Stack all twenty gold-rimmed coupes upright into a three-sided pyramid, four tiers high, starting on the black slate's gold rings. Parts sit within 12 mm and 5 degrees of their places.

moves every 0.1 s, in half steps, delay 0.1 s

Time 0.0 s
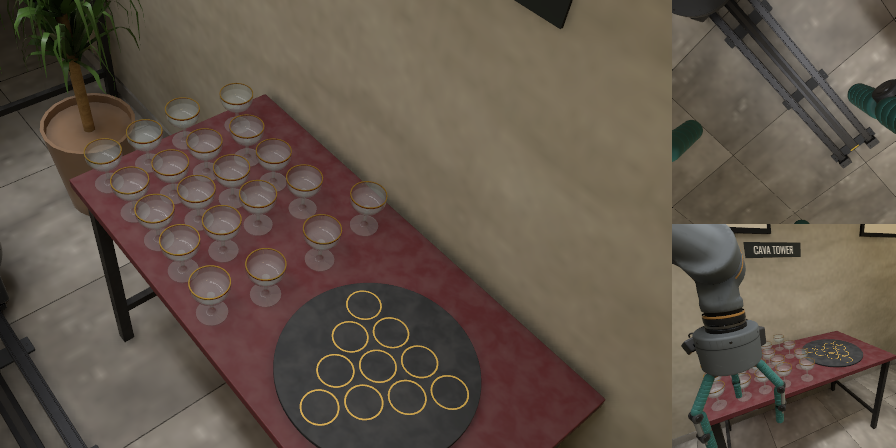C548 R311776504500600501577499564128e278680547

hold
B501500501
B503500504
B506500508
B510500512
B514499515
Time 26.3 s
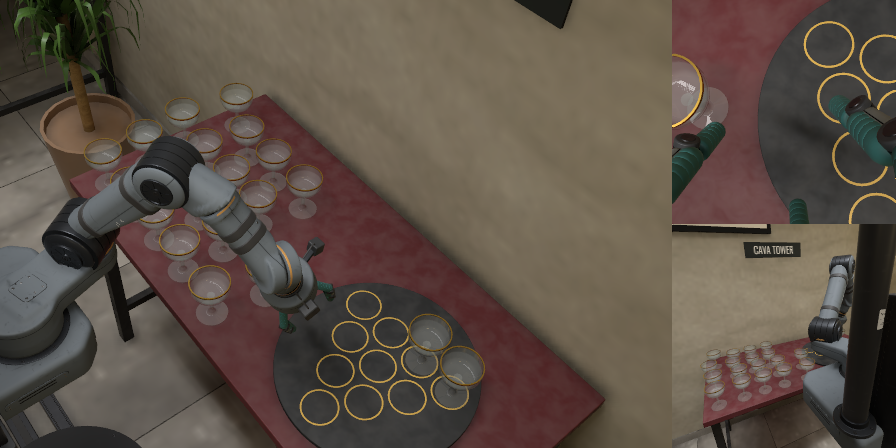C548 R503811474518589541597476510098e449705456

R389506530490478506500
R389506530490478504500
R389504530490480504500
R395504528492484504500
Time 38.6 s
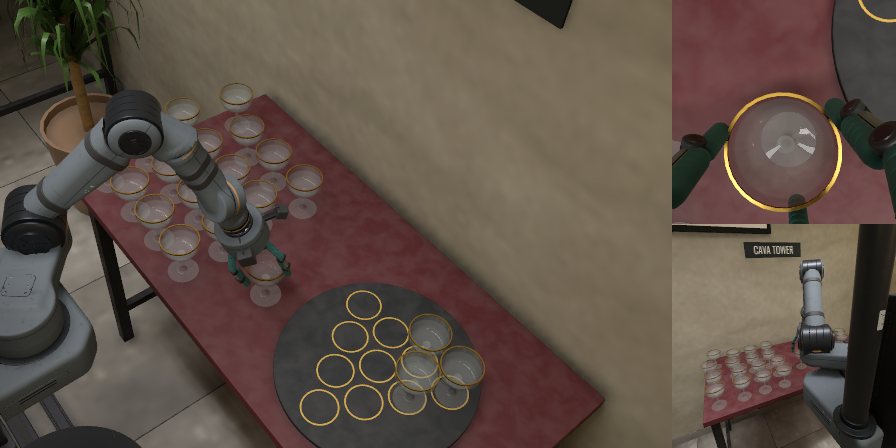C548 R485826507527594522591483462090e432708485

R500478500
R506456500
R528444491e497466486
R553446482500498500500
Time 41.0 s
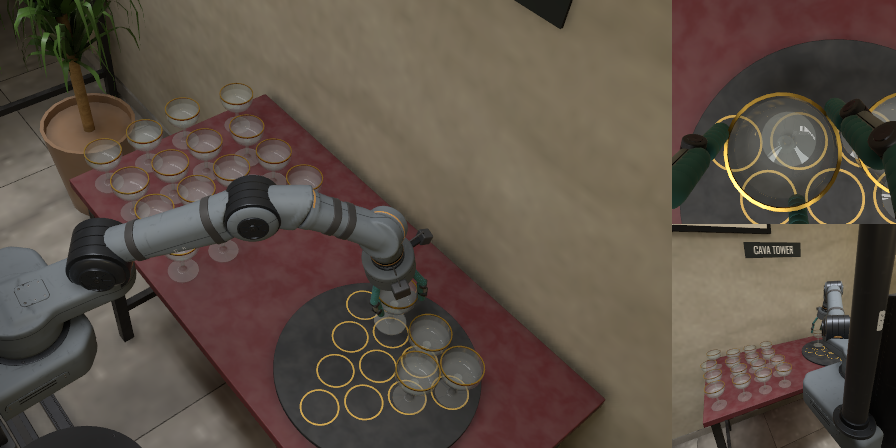C548 R555817486523594526596483477090e482732463

R508520488498498494500
R508522490498500494500
R504520494
R500514498
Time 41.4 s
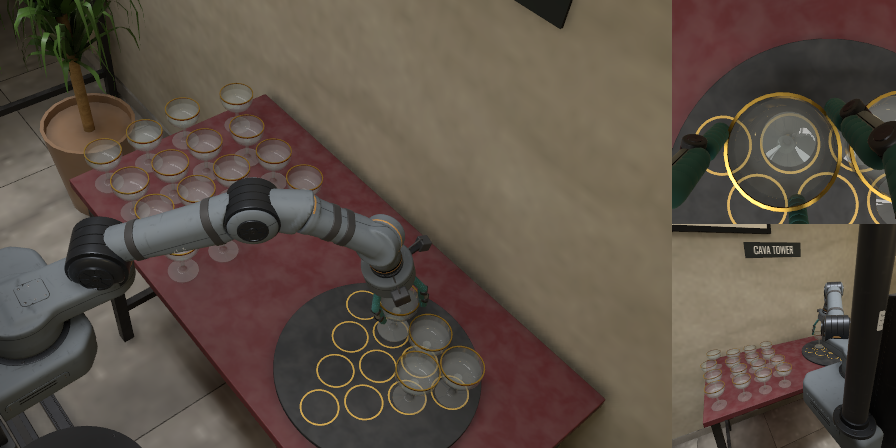C548 R557821484526593525595479478090e482733463

R500510498
hold
hold
R500500500
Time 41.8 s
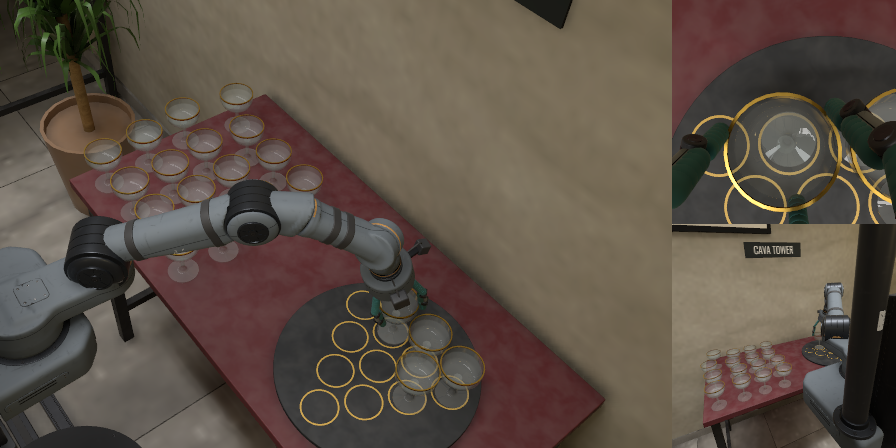C548 R557822483526593525595480478090e482734462

hold
hold
hold
R500500500500500500510
R500500500500500500509
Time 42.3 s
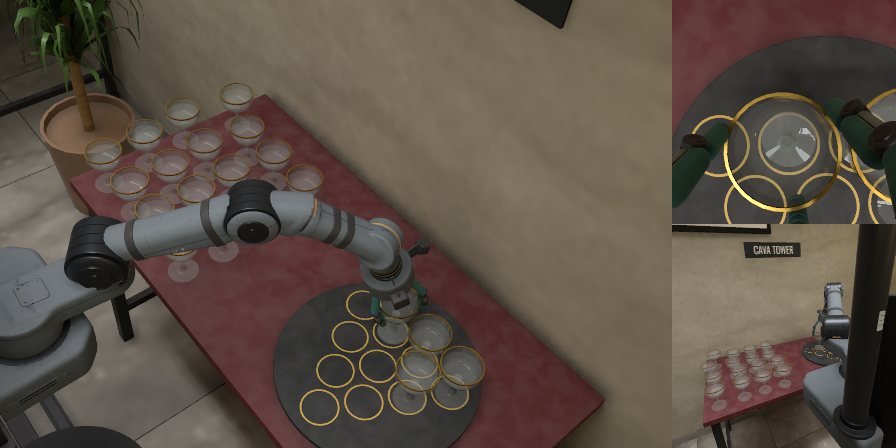C548 R557822484526593525595479478091e482734463

hold
hold
R498492498
R494474492
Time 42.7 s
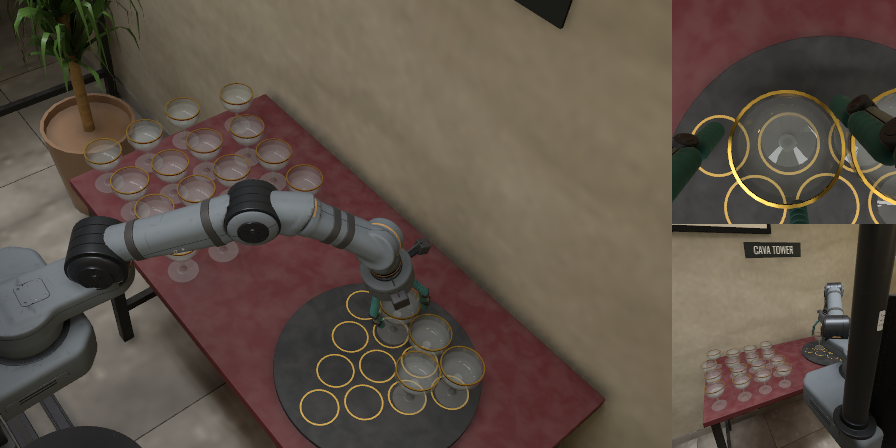C548 R557822483526593525595479478099e482733462

R482452489
R460434489
R436436496
R414454511498500502500
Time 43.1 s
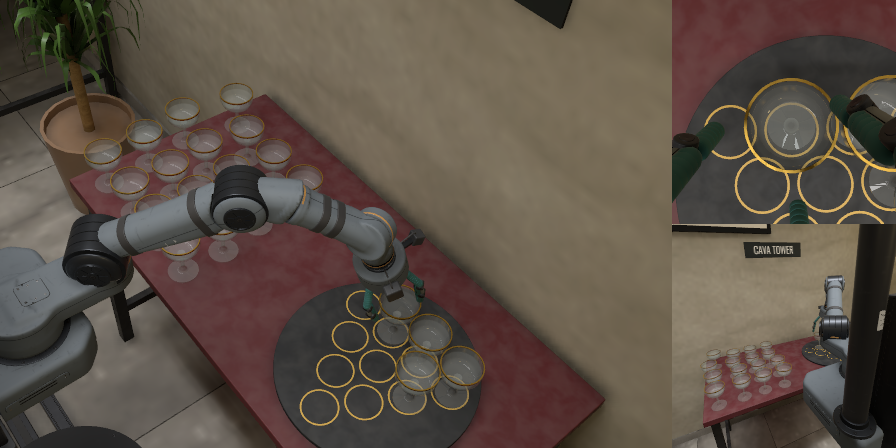C548 R549810482527593525595479478099e474721463

R401474524496502506500
R393490532494502508500
R393502534494502506500
R393506536494502506500
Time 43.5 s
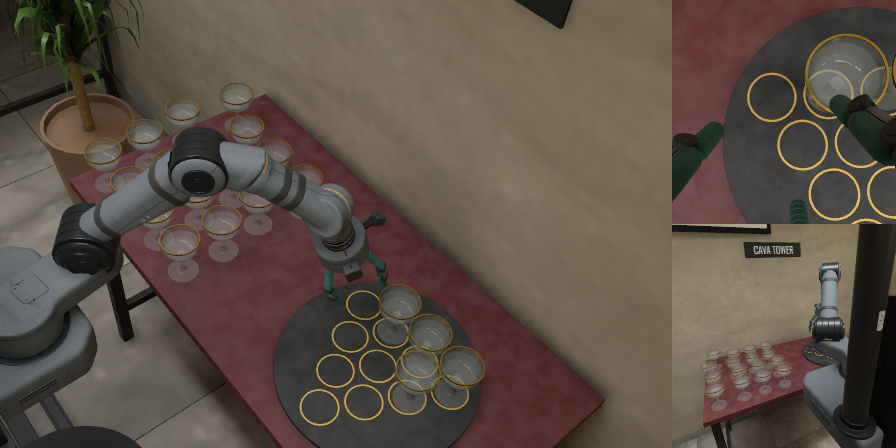C548 R530806487525594523595480477099e461711468

R393506536496502508500
R393506536496502508500
R393508536494502508500
R391508536494502506500
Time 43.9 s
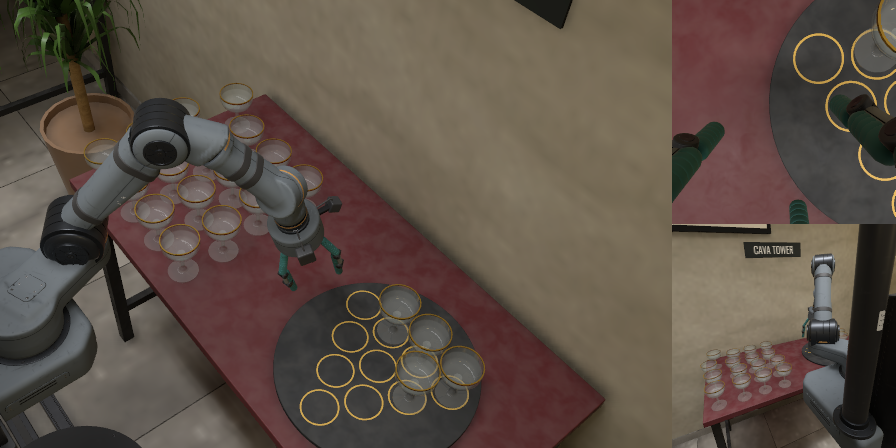C548 R507807495522595520595483475099e445703475

R393506536496502506500
R393506536496502506500
R395506536494502508500
R395506536
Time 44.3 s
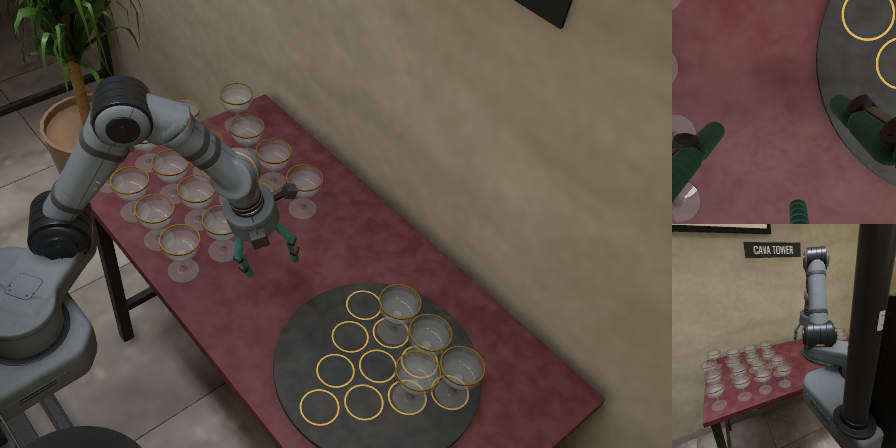C548 R482809504519597517596486474099e426697482

R395506536496502506500
R393506534496502506500
R395506536496502506500
R395506536496502506500
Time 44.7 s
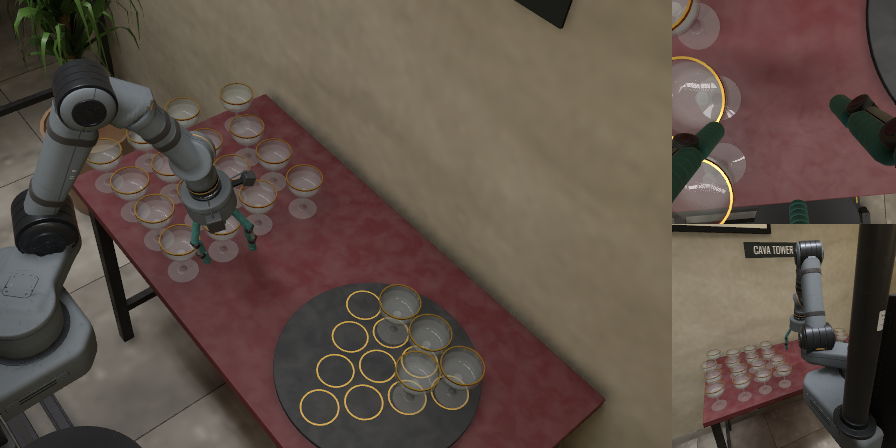C548 R459810512516598514595489473099e411694486

R399506534496502506500
R409506531
R425504527
R445504518
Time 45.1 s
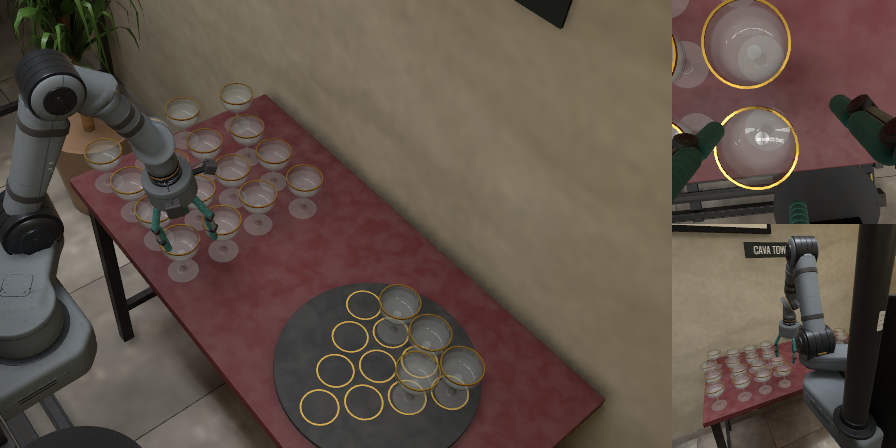C548 R441811518514598512595490472099e401693489

R464502511
R484500507
hold
hold
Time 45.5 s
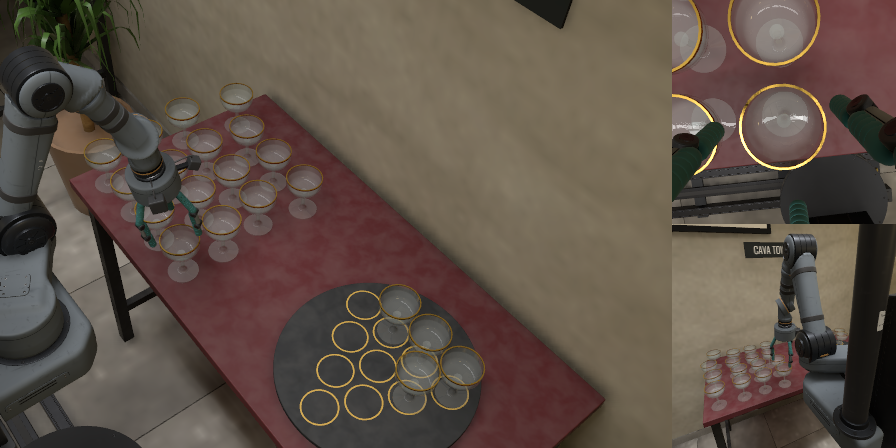C548 R435812520514598512595490472099e396693489

hold
R502526502500500502503
R506550506e531526529
R506556508
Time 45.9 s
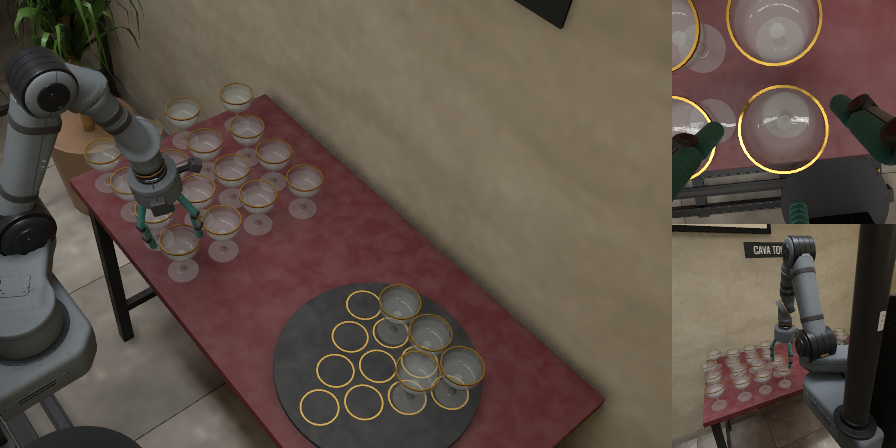C548 R436817521512599512596492472102e400696493

R504546506
R504534502500500498500
R504524502
hold
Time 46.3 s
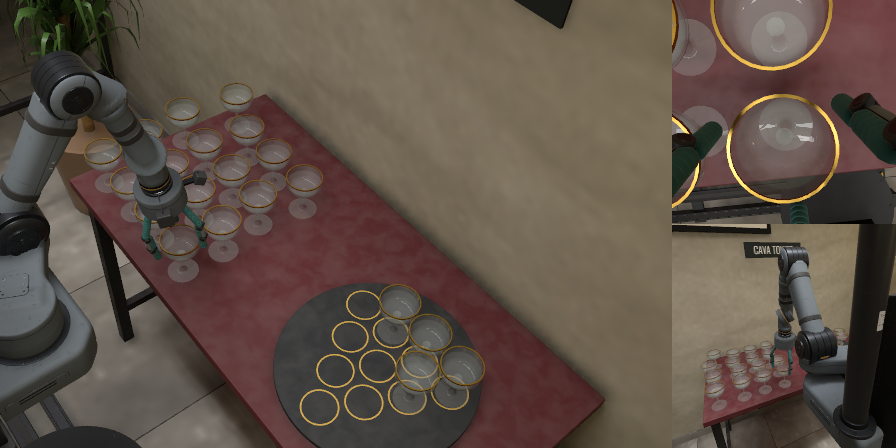C548 R437825522513599512596491472102e405700497

R500502500
hold
hold
R500500500500500500474
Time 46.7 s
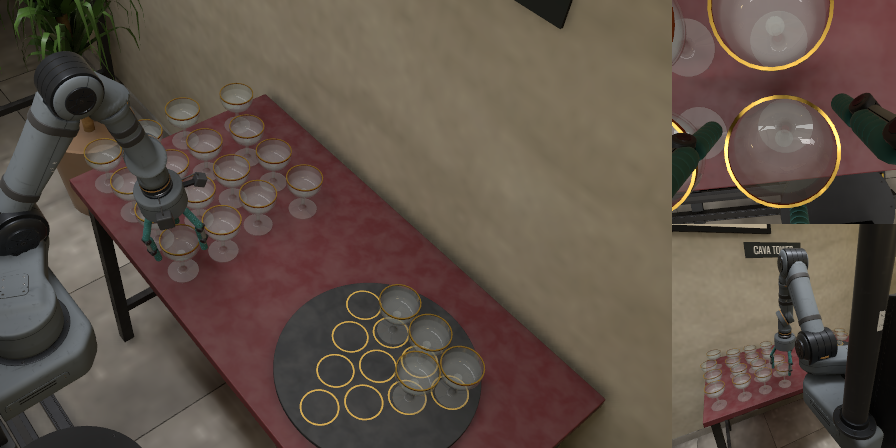C548 R437825522513598512595491472102e405700497

hold
hold
hold
hold
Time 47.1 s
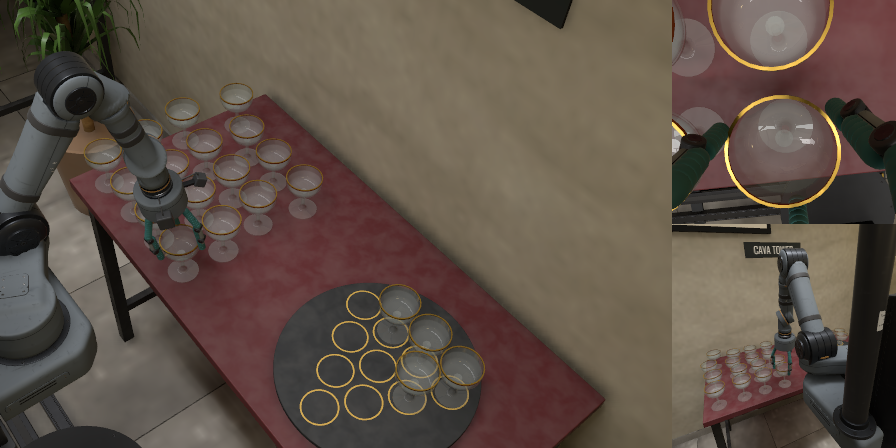C548 R437825522513598512595491472090e405700497

hold
hold
hold
R500496500
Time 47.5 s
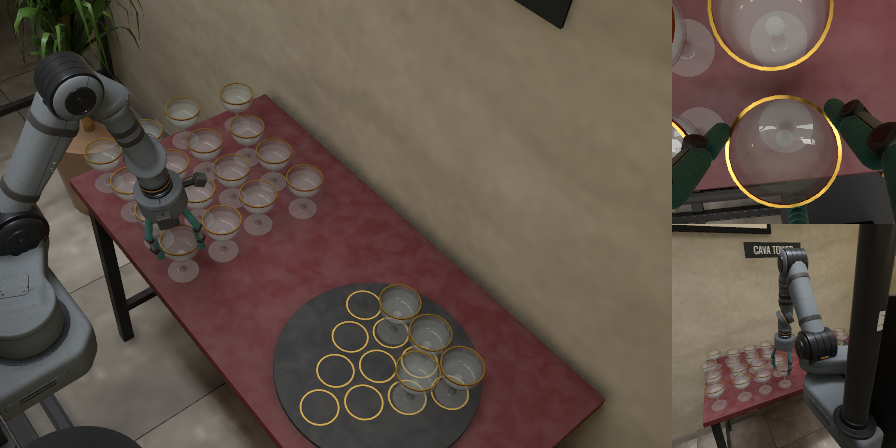C548 R437825522513598512595491472089e405700497

R500476500
R500450500
R500422500
R502402500
